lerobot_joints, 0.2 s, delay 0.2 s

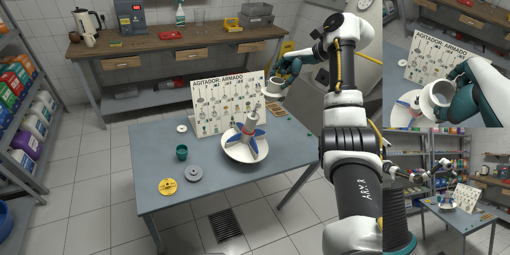R joints 60 48 67 61 -98 -2, 552 -512 395, -1 37 -93, 100 0 -1, 32, tips 14 15 124, 15 78 126, 6 45 63, -10 43 56, -22 42 51. Torso joints 348. Base. Head -18 42. Camera 89 -33 733, 68 -23 -70, -31 -95 1
{"j1.pos": 59.9, "j2.pos": 47.8, "j3.pos": 67.0, "j4.pos": 60.8, "j5.pos": -97.8, "j6.pos": -1.9, "grip.pos": 33, "thumb_x.pos": 14.3, "thumb_y.pos": 15.1, "thumb_z.pos": 124.3, "index_x.pos": 14.8, "index_y.pos": 78.3, "index_z.pos": 125.6, "middle_x.pos": 6.3, "middle_y.pos": 44.9, "middle_z.pos": 62.7, "ring_x.pos": -10.0, "ring_y.pos": 43.4, "ring_z.pos": 55.5, "little_x.pos": -22.0, "little_y.pos": 42.1, "little_z.pos": 50.8, "t1.pos": 347.9, "forward.pos": 0.0, "left.pos": 0.0, "turn_left.pos": 0.0, "pan.pos": -17.9, "tilt.pos": 42.1}

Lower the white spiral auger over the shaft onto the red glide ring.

{"j1.pos": 48.8, "j2.pos": 47.2, "j3.pos": 82.0, "j4.pos": 63.1, "j5.pos": -94.5, "j6.pos": 8.5, "grip.pos": 17, "thumb_x.pos": 16.0, "thumb_y.pos": 36.3, "thumb_z.pos": 120.4, "index_x.pos": 17.0, "index_y.pos": 57.2, "index_z.pos": 121.7, "middle_x.pos": 6.3, "middle_y.pos": 44.9, "middle_z.pos": 62.6, "ring_x.pos": -10.1, "ring_y.pos": 43.7, "ring_z.pos": 55.3, "little_x.pos": -21.6, "little_y.pos": 42.1, "little_z.pos": 50.8, "t1.pos": 347.9, "forward.pos": 0.0, "left.pos": 0.1, "turn_left.pos": 0.0, "pan.pos": -17.9, "tilt.pos": 42.1}
